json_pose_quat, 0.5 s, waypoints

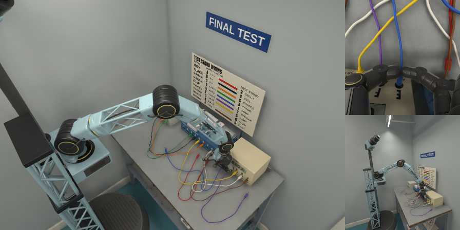R 718 -435 36, 7 1 -100, -10 99 0, 0, tips 0 -15 159, 30 119 162, 0 7 161, -30 110 169. Camera -34 -911 1326, 45 56 -69, 76 -65 -4
{"arm": {"position": [0.718, -0.435, 0.036], "rotation": [0.038, -0.052, 0.998, 0.004], "gripper": 0.000, "thumb": [0.000, -0.015, 0.159], "index": [0.030, 0.119, 0.162], "middle": [0.000, 0.007, 0.161], "ring": [-0.030, 0.110, 0.169]}}

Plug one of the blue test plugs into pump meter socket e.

{"arm": {"position": [0.726, -0.435, 0.037], "rotation": [0.043, -0.054, 0.998, 0.005], "thumb": [0.000, -0.010, 0.156], "index": [0.030, 0.121, 0.160], "middle": [0.000, 0.002, 0.158], "ring": [-0.030, 0.111, 0.168]}}
